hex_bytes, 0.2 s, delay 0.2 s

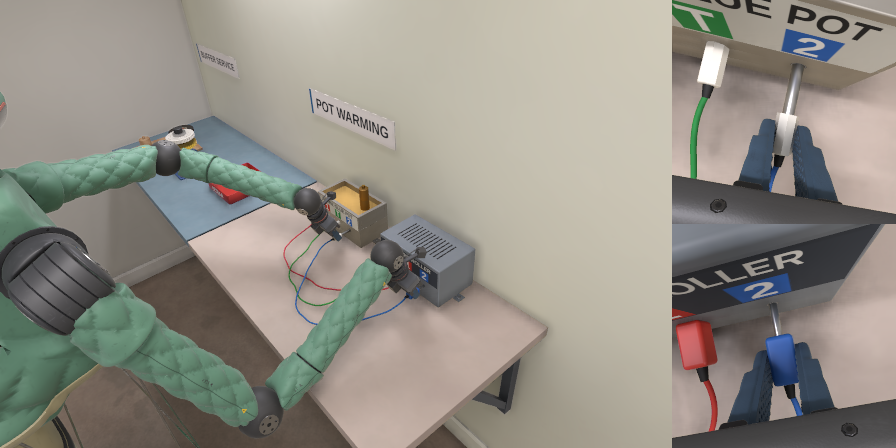R 123 989 1006, 34 91 25, 59 0 -81, 20. L -104 990 1315, 35 90 26, 59 0 -81, 17. Camera 1967, -6 58 81, 99 10 0

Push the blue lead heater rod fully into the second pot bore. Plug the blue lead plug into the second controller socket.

87B80682C800800800FFF8A3807847800800800FF2
